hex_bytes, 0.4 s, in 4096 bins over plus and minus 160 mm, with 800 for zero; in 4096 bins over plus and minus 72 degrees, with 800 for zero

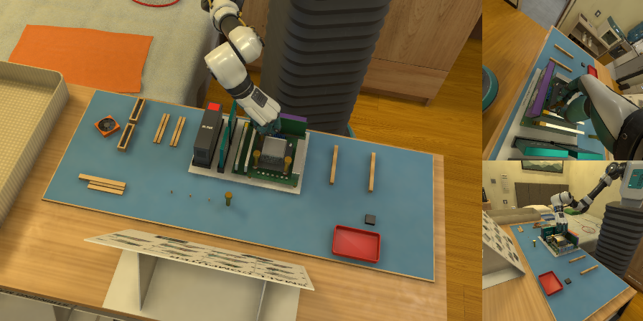R 102 1015 781, 0 100 0, 92 0 -39, 9, tips 15 36 124, 24 59 125, 6 61 125, -10 40 63, -21 40 57. Base. Camera 1113, 4 83 55, 100 -5 0

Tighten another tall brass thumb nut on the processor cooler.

80F8077FE7FC804BE3FFF8098227E87FF7E77F67FD7E97F28027FE7D37FF8037DF800800800
